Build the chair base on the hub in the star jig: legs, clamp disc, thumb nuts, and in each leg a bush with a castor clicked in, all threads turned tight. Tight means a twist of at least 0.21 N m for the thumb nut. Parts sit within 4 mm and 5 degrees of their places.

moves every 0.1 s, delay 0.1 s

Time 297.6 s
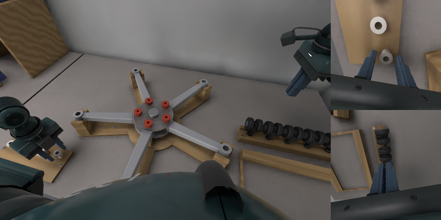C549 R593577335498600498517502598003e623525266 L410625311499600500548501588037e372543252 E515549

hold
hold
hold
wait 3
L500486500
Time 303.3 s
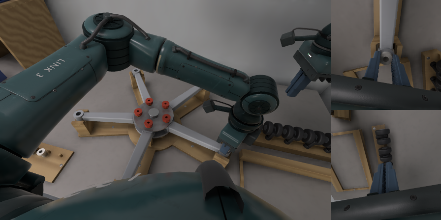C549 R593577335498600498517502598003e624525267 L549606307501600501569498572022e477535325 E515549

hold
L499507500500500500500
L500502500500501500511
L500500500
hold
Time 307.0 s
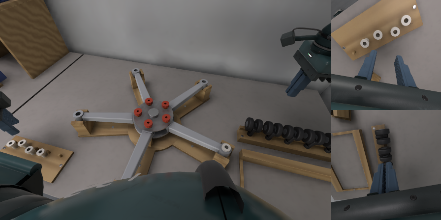C549 R593577335498600498517502598003e623525266 L381603321500600500444500583036e372546247 E515549

L482536499500496501500
L493528500
L500515500
L501505500
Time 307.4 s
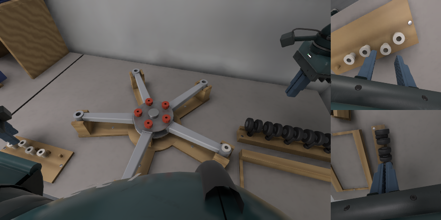C549 R593577335498600498517502598003e623525266 L374617320499600500440500580036e372547247 E515549

hold
hold
L499508500
L499516499
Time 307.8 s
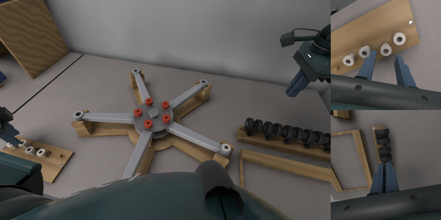C549 R593577335498600498517502598003e623525266 L375617320499600500440500580036e372547247 E515549

L499519499
L500516500500499500500
L500510500
L500504500
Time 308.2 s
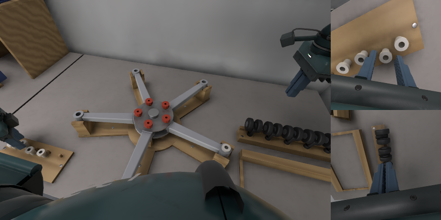C549 R593577335498600498517502598003e623525266 L374624320499600500439500579036e372546248 E515549

L500501500
hold
L500500500500500500477
hold
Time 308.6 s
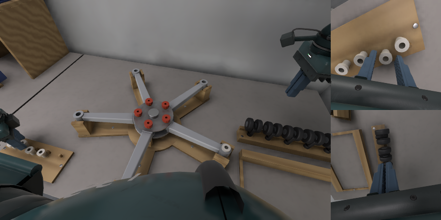C549 R593577335498600498517502598003e623525266 L374625320499600500439500579035e372546249 E515549

hold
hold
hold
hold
L500489500e500502496
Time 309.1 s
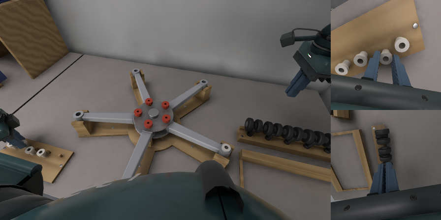C549 R593577335498600498517502598003e623525266 L374625320499600500439500579023e372546249 E515549

L501475500e501505492
L502460501
L505451503500501500500
L515451506500503500500
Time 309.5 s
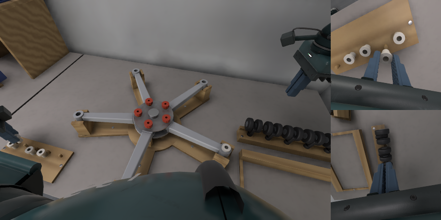C549 R593577335498600498517502598003e623525266 L375613321499600500439499579023e373547246 E515549

L527456511500504500500
L540470516499506500500e499498524
L548484519499507500500
L552494521500508500500
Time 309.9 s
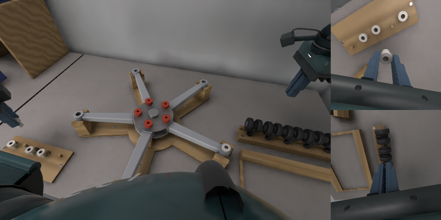C549 R593577335498600498517502598003e623525266 L388597326499600500445500583023e372546250 E515549

L553499521500508499500
L555501521500508499500
L553501520500508499500
L549500519500507499500
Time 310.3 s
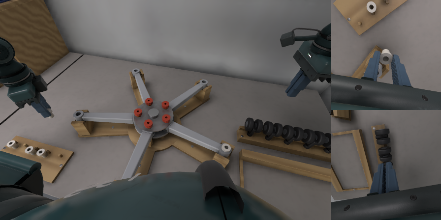C549 R593577335498600498517502598003e623525266 L409596334499600500454500589023e373541266 E515549

L541501516500506500500
L527507511500504500500
L513511505
L504509501501501499500
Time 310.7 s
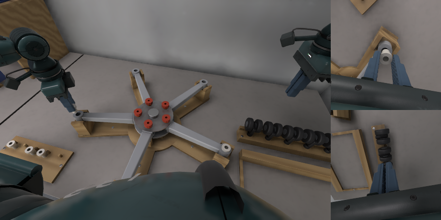C549 R593577335498600498517502598003e623525266 L424598340499600500461500592023e377537281 E515549

hold
hold
hold
L499501500
L499502499
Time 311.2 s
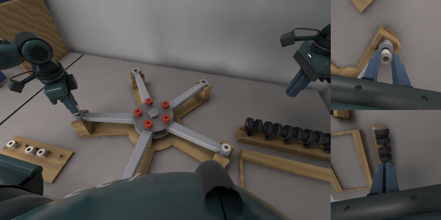C549 R593577335498600498517502598003e623525266 L425600340499600501462499593023e378537282 E515549

hold
L500503500
L500505500
L500506500
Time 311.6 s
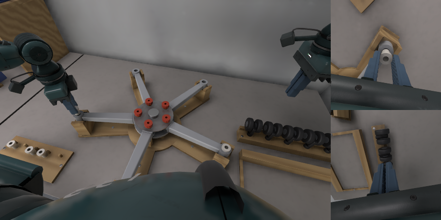C549 R593577335498600498517502598003e623525266 L424601340499600501462499592023e377537282 E515549

L500504500
hold
hold
L500508500
L500512499
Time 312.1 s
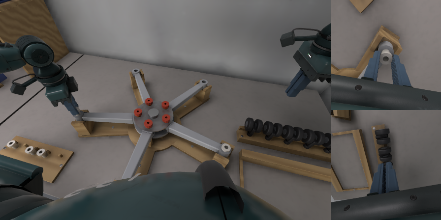C549 R593577335498600498517502598003e623525267 L424602340499600501462499592023e377537282 E515549

L500515499
L499519499
L499522499
L499524499
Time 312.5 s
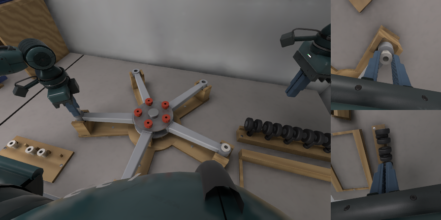C549 R593577335498600498517502598003e623525267 L424604341499600502462498592024e377537283 E515549

L499520498
hold
hold
hold
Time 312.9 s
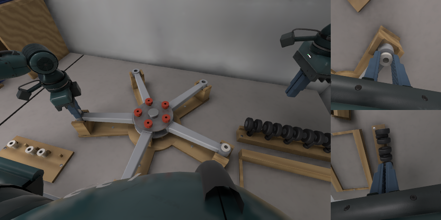C549 R593577335498600498517502598003e623525267 L424606341499600502462498592022e378537283 E515549

L499507499499500500500
L500502500500500500510
L500500500500500500507
hold
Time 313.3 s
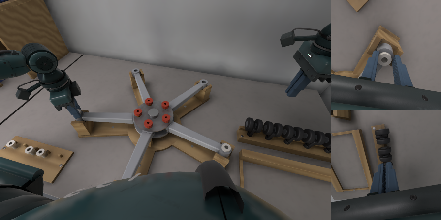C549 R593577335498600498517502598003e623525266 L425606341499600502462498592032e378537282 E515549

hold
L500499500
L500492500
L500486500
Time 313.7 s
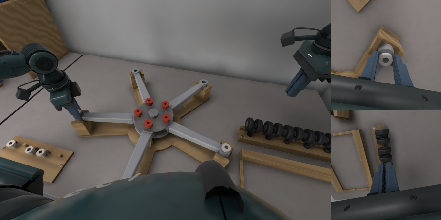C549 R593577335498600498517502598003e623525266 L425606340499600502462498592029e378537282 E515549

L500488500
L500495501
hold
hold
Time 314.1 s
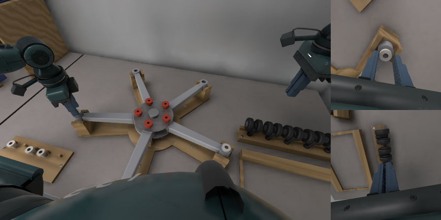C549 R593577335498600498517502598003e623525266 L425602340499600502462498592029e377537282 E515549

L500500500
L500500500500500500484
hold
hold
hold
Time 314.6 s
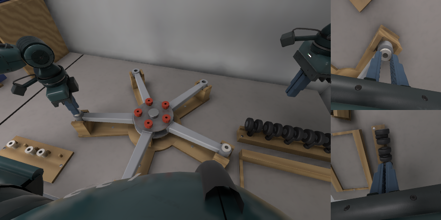C549 R593577335498600498517502598003e623525266 L425602340499600502462498592014e378537282 E515549

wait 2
L500503500
L500508499
L500512499
L500512499
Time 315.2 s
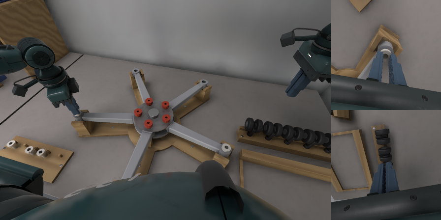C549 R593577335498600498517502598003e623525266 L425603340499600502462498592013e378537282 E515549

L500517499
L500522499
L499523499
hold
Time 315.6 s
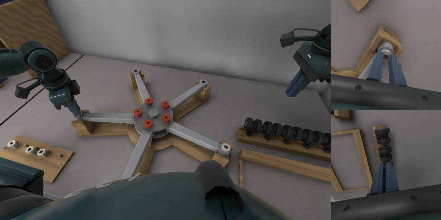C549 R593577335498600498517502598003e623525267 L425605341499600503462497592013e377537283 E515549

hold
hold
hold
L500510500
L499501500500500500500
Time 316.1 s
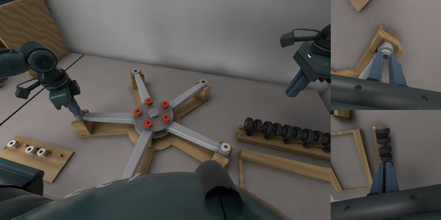C549 R593577335498600499517502598003e623525267 L424605341499600503462497592013e377537283 E515549

L498490498502498500500
L494481494504493499523
L482483482508480497500e487508457
L469493471513467495500e483520428
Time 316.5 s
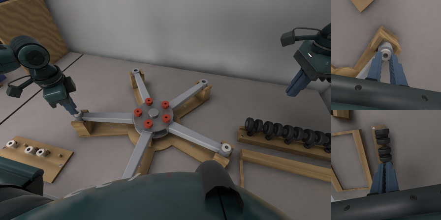C549 R593577335498600498517502598003e623525266 L423600339500600506455495589020e376538279 E515549

L461499463516460492500
L462501462516459489500
L461506462515460487500e515527402
L463513465515462486500e528528408
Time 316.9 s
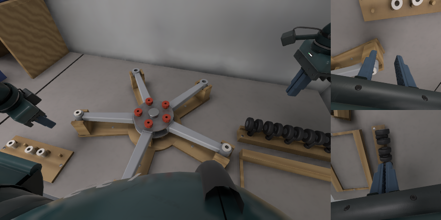C549 R593576335498600498517502598003e623525266 L408599324502596528414487549036e373547245 E515549

L470526472512470487500e528515429
L480536480508480490500e518494458
L489535489504489495500e506486484
L495526495e498485499
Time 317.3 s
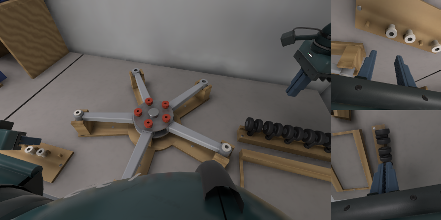C549 R593576335498600498517502598003e623525266 L397610313504590544401498512036e382552216 E515549

L498514499
hold
hold
L501500500
hold
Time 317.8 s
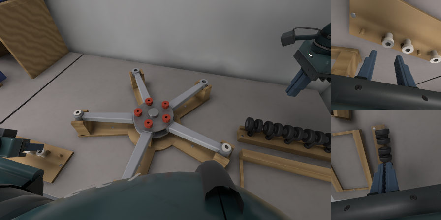C549 R593577335498600498517502598003e623525266 L396616312503589545401498510036e382548216 E515549

L500502500
L499508500e497494504
L498515499e494488509
L499519499e493488512
L500517499e494491512
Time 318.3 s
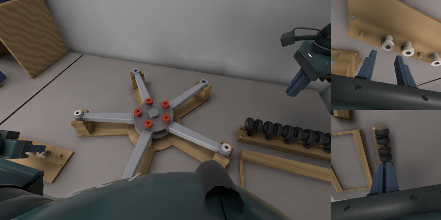C549 R593577335498600498517502598003e623525266 L396619312503589545401498510036e380546217 E515549

L500510499e496493508
L499505499
L500501500500499499500
hold
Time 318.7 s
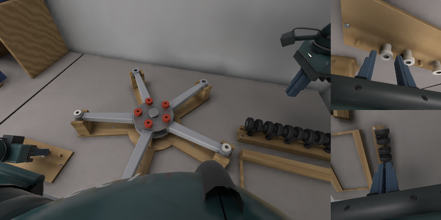C549 R593577335498600498517502598003e623525266 L396624312503589545401498510036e379543221 E515549

L500500501500500500500
L500500500500500500476
L500500500
L500500500500500500500
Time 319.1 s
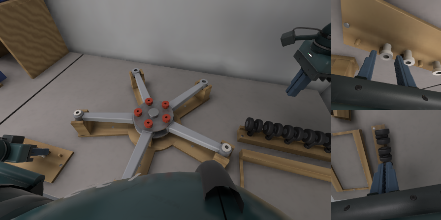C549 R593577335498600498517502598003e623525266 L396624312504589545400499510034e379543221 E515549

hold
hold
hold
L500486500
L500471500e503489492
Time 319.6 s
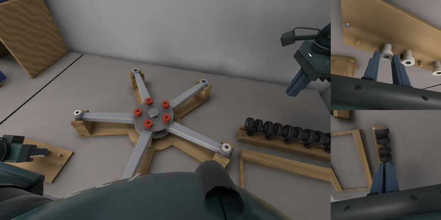C549 R593577335498600498517502598003e623525266 L396624312504589545400499509024e379543221 E515549

L502455502e504486490
L505447507500501500500e502489495
L514448519499502500500e494494512
L524460530499504500500
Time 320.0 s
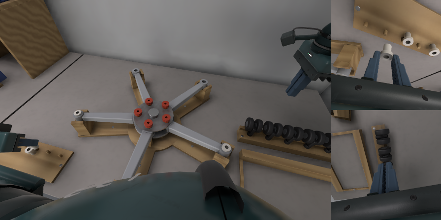C549 R593576335498600498517502598003e623525266 L397607314504589545400499510024e380538218 E515549

L533475542500505500500
L538491545500505500500
L543498545500505500500e488503571
L548500541500505500500e495503572
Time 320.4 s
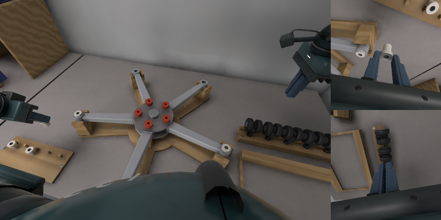C549 R593578335498600498517502598003e623525266 L409596329506590544401499516024e373539237 E515549

L553500535500506500500e501501570
L556499530500506500500
L557500525499506500500
L558500522500506500500
